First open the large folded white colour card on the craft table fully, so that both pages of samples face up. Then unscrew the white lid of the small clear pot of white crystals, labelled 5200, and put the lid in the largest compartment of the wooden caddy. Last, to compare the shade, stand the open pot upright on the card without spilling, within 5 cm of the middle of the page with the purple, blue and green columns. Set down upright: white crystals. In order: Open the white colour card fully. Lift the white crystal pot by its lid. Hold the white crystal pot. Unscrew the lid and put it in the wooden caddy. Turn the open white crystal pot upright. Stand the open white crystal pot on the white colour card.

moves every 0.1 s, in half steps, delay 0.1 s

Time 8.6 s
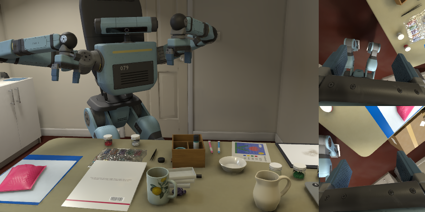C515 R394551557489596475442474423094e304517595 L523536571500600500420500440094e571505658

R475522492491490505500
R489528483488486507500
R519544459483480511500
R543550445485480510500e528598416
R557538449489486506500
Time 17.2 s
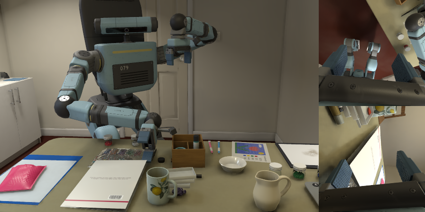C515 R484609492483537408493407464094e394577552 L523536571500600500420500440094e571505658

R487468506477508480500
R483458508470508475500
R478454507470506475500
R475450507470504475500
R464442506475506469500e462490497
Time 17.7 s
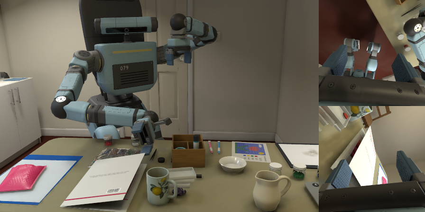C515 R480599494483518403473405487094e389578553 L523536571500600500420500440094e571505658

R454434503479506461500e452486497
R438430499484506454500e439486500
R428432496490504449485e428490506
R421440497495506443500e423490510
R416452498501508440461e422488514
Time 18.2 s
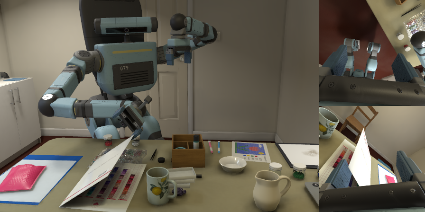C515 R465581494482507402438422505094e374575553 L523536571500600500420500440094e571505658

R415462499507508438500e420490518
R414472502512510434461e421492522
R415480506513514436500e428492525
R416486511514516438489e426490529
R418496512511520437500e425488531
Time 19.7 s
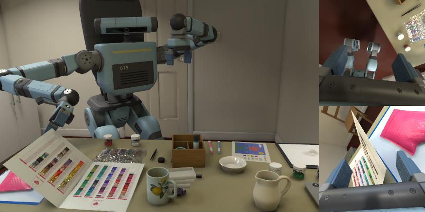C515 R395589501485549414439563547094e312547581 L523536571500600500420500440094e571505658

R463562509496518470500
R477542506497512480500
R488524504497508487500
R494518505500506490500
R495518504499504493500
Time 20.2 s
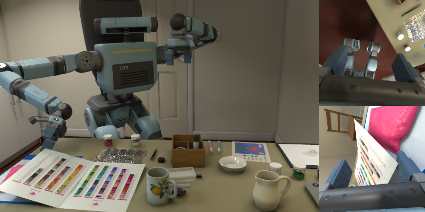C515 R386604503485549414464578551094e310542583 L523536571500600500420500440094e571505658

R495518504498504491500e497516505 Le500500500
R498518504500504490500e493536513
R492522506498506488500e487550523
R488514504e489540522
R491506502499504498500e495516509
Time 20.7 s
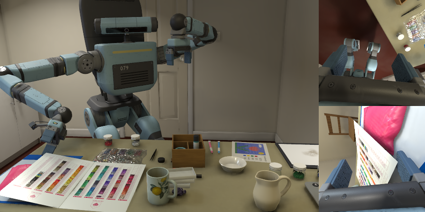C515 R385608505486550414473581552094e309548585 L523536571500600500420500440094e571505658

Re500502500
hold
R501500502
R502500516e495504507
R505498532e492506512
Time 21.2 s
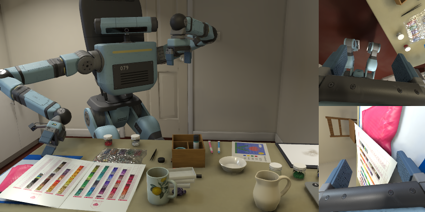C515 R384609505484549414474582552094e308550587 L523536571500600500420500440094e571505658

R512488544504498499500e487520523
R520474548510496500500e483540534
R531462542524492501500e492540525
R542456530534488501500e504514499
R542464520531488501500e511482478
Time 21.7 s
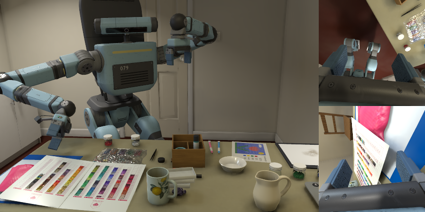C515 R389604516487557419472576559094e305557593 L523536571500600500420500440094e571505658

R535480515521492501500e515458468
R531488513517494502500e515448465
R527486512516494500500e514486479
R527486514516496500500e514536492
R530488515516496500500e515556493
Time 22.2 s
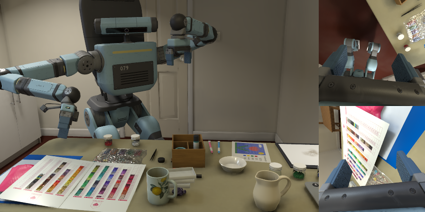C515 R399597521493574433467562571094e309550586 L523536571500600500420500440094e571505658

R531490513516494500492e522566493
R546490522521492501500e541596488
R566488532526490500500
R581488538528490500495
R596488544534488501500
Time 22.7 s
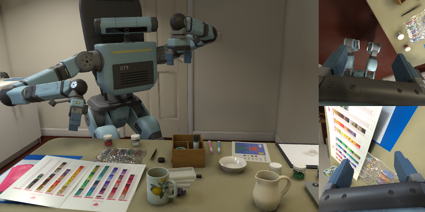C515 R411594527497585448461547579086e319571582 L523536571500600500420500440094e571505658

R612490551540486502495
R620500558537486501500e623540440
R620514558534488501495e599494439
R615526554528490500500e586476444
R610536551526492500497e579472452
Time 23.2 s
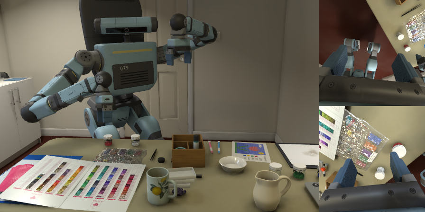C515 R442593541500598479451518585071e350586566 L523536571500600500420500440094e571505658

R597536545523494500500e570470459
R581530538517494499500e564488474
R561524528513496497500e548498487
R542518520510498497500e532492489
R523510510e517490492
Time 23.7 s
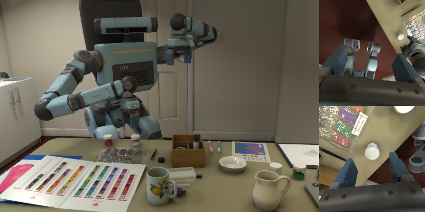C515 R467601553500600498445502583068e370581556 L523536571500600500420500440094e571505658

R508504504502500499500
hold
hold
R498526497500502500495
R499548496500504500500
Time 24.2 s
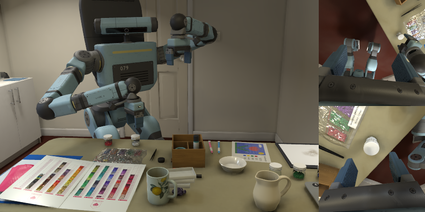C515 R470603554500600500444500583068e372580555 L523536571500600500420500440094e571505658

R499550498500504500500
R499540498
R500534500
R502530499
R500518500
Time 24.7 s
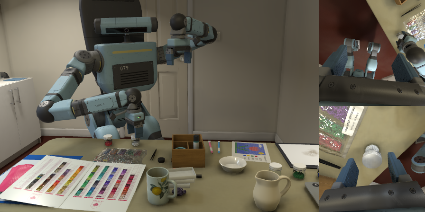C515 R470615553500600500446500584063e371584558 L523536571500600500420500440094e571505658

hold
hold
R500500500500500500460
R500500500500500500460
R500500500500500500460
R500500500500500500460
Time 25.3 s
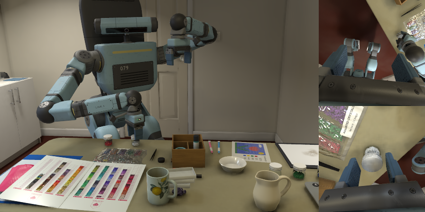C515 R470617553500600500446500584043e370585558 L523536571500600500420500440094e571505658

R500500500500500500490
R500500500500500500490
R500500500500500500490
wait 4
R500470500500498500500 L497510510490504497500
R501440502500494500500 L496524521478510495495
R514424512500490500500e522472483 L496536534467514493500
R530422522501488502500e541468478 L494546543455518492491
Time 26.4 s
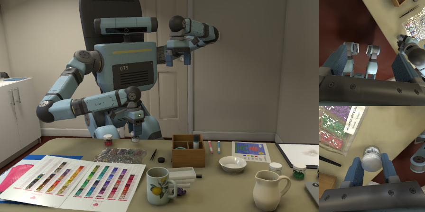C515 R470610553500600500444500583039e371583557 L522538573502600492417497444094e575506661

R549428535501486502500e559452471 L491558553444524488500
R563436547500486500500e569436468 L489566563435528486495
R568440553500488500500e574434471 L486566570430530486500
R568442553500488500500e575430476 L483564572430532486495
R564444548500488500500e573432483 L481560566436530487500e552588568
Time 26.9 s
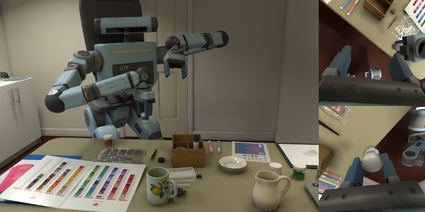C515 R484591564500600500435500576039e388568549 L520554589504579439406483471080e594514682

R560446547502488499500e571436489 L483556562440528486497e543608560
R546460535502492499500e553456496 L488540546456520489500e529588549
R524480517500496500500e527478499 L493518523476510496500e513546526
R507494505e510492500 L495508507490504497500e503520510
R505496503e507492499 L497504502496502498500
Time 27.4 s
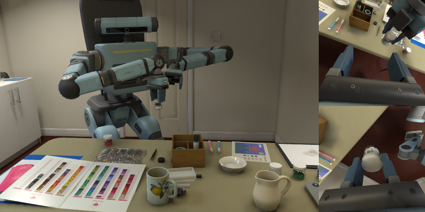C515 R497579574500600500428500570039e403554546 L516567603494544410401485499072e604535696

R507494505500498500500e507490499 L498504504494502499500
R507494505e504490499 L494504505494504499500e502558509
R505496503e504492499 L489504506494504499500e498600514
R505496503e504492499 L495506507494504499500e493608521
R507494505500498500500e504492499 L505506506494502499500e492604529
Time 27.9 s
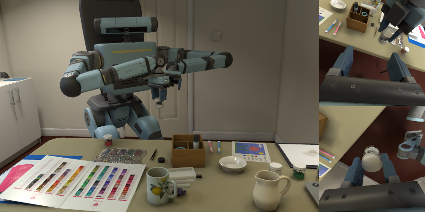C515 R499578575500600500427500569039e405552546 L514568604491539408401486503072e604548698

R505494506e506492501 L497504505493502498500e477622523
R505494506e506492501 L478500502490506497500e454652513
R507494505e507490499 L478498502492508499500e430672518
R507496505500498500500e507492499 L498504504494502499500e413674531
R507496505 L520512509494496499500e397664547
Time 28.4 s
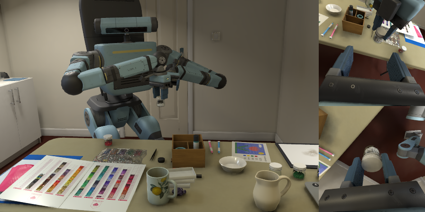C515 R500576577500600500427500568039e407549546 L511568606487533407401488509072e594585704

R505494503 L512510508493498498500e392642540
R505494503 L497504505493502498500e388616523
R505494503 L492502503492502499500e383600517
R507494505500498500500 L502506506e378590523
R511492507 L505516503490502497497e391572533
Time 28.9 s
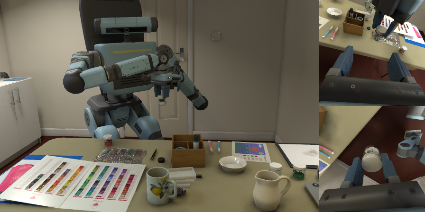C515 R502575578500600500426500568039e409548546 L513570608487528405401489510072e565621713

R517486512500496500500e520486502 L495528491476508496497e427548553
R520484515e521476501 L486534470468512495500e463526550
R510490510500498500500e511484501 L482532448469512494500
Re503494500 L480528439476510496500
L483520447482508497500
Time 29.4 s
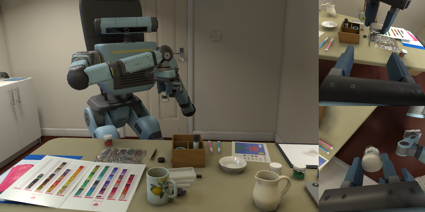C515 R506572581500600500424500566039e413545547 L511577602480509402402496519069e548633722

L490512465489504499500
L496504485494502499500
R500500500
hold
hold
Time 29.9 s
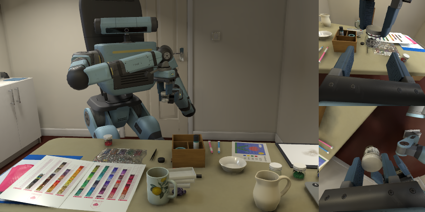C515 R506572581500600500424500565039e413545547 L509580594477499403403500523069e548632719

hold
R500500500500510500500 L495500478500500500497
R500500500500518500500 L488500456500500500495
R500500500500522500500 L484500448e477500449
R500500500500524500500 L486500450e473500453
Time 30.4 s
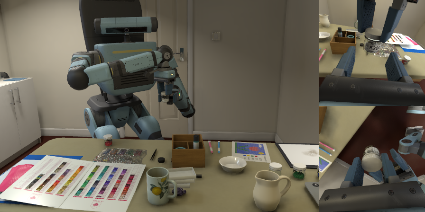C515 R506572581500600500431500572039e413545547 L507580587477500403403500523064e546632715

R500498500500520500500 L488500456e478498459
R500498500500512500500 L491500466e483496470
R500500500500506500500 L493500482
L499500496500500500497
L501500502500500500497
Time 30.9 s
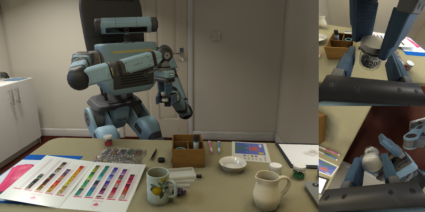C515 R506572581500600500441500581039e414545547 L504580578477500403403500523064e541632705

L500500500500500500460
L500500500500500500460
L498500501500500500460
hold
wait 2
R502500499500488497500 L498498501500502500500
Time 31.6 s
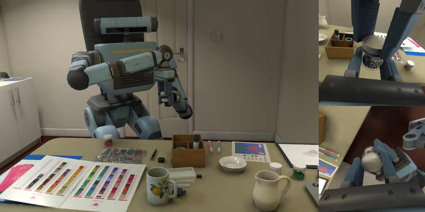C515 R506572581499600500441499580039e414545547 L505580578477500403403500523038e541632705

R502500499500472497500 L497498500500504500500e527488496
R500500500499450498500 L496498501501510502500e550478496
R501500502499430498500 L497500502501514502500e566470496
R503500500499414498500 L496500501500516500500
R502500499499402498500 L496500501500518500500e576458493
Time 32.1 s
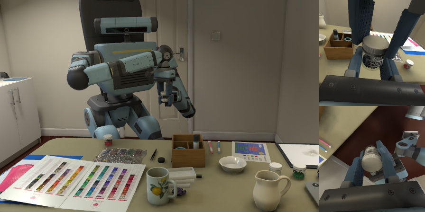C515 R506572581500600501418499557039e413545547 L505580578474500403403500526038e548629705

R502500499499400498500 L496500501501516502500e576454493
R503498500499400498500 L496500501501516502500
R503498500499400498500 L496498501501516502500e562452491
R502500499500400497500 L498500501501514502500
R502500499500400497500e496494498 L496500501501514502500e558446489
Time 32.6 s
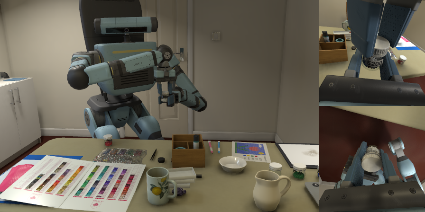C515 R506572581499600500406499465039e414544547 L504580578460499408408501540038e567617703

R502500499500400497500 L496500501501514502500
R503498500500400497500 L497498502501514502500
R503498500500400497500 L498498501500514500500e554434485
R502500499499400498500 L497500500500516500500
R502500499499400498500e496494498 L497500500500516500500
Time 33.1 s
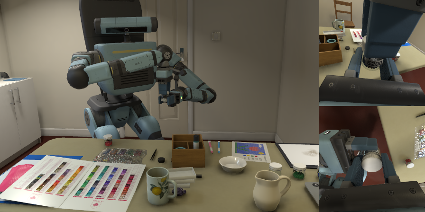C515 R506571581499600501476500403039e414544547 L504580579448500414414500552038e581602700

R502500499499402498500 L496500501500514500500
R502498499499402498500 L498498501502514499500
R502498499499400498500 L497498502503514500500
R502498499499400498500e500496500 L497500502503514500500
R502500499498400497500 L496500501501514502500
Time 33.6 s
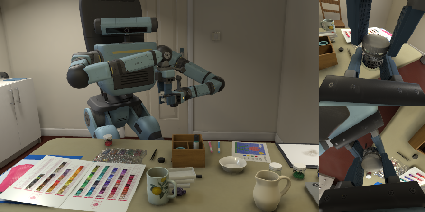C515 R505571581499600501566501425039e414543547 L503580579437500422422501563038e593582695

R503500498498400497500 L498500501503514500500
R503498498498400497500e500494500 L496500501503516500500
R502498499499400496500 L496498501501516502500
R502498499499400496500 L496498501501514502500
R503500498499400496500 L497500502501514502500
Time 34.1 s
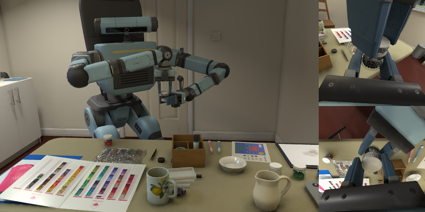C515 R505571581498600501599501511039e414542547 L503580579427500431431501573038e598560688

R502500499499400496500e493494498 L497500502501514502500
R502498499500400497500 L496498501501514502500
R502498499500400497500 L496498501500516500500e490448472
R502500499500402497500 L496500501500516500500
R500500497499414498500 L496500501500512500500
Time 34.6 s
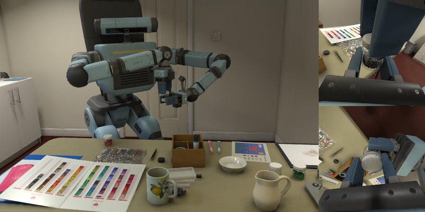C515 R506571581499600500547500588039e413542547 L503580580419500442442500581038e597545682

R502498499499428498500 L496500501500510500500
R500500500499446498500 L496500501500508500500
R500500500500464500500e500494500 L496500501500506500500
R500496500500482500500
R502492499
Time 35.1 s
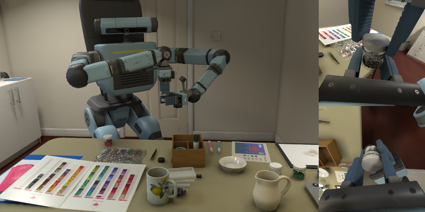C515 R506571581500600500487500599039e413542547 L503580580414500449449500586038e595540678

R502494499 L497500500
hold
hold
hold
R498484501500512500500
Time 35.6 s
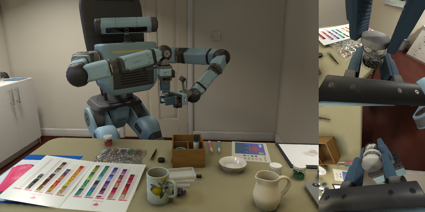C515 R506570581500600500485500599039e413541547 L503580580414500449449500586038e595540678

R500466500500524500500
R500452500500534500500
R502450496500544500500
R506468485500556500500e498444501
R510490474500568500500e496450501
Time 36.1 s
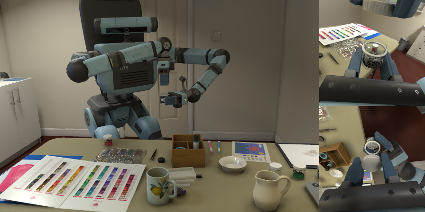C515 R506560580500600500516500599039e414537547 L503580580414500449449500586038e595540678

R511502466500580500500e498480501
R514508460500590500500e500500500
R516508456500598500500e503502500
R516508456500602500500e500498500
R516510456499602498500e503500500
